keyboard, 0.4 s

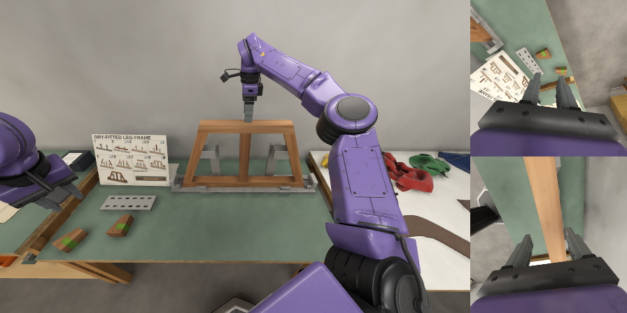R 50 289 570, 0 100 0, 1 0 100, 67. L -412 332 214, -24 96 16, -60 -2 -80, 33. Base. Head -28 42. Camera 758, 0 67 74, 100 0 0

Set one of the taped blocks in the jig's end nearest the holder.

R> r1
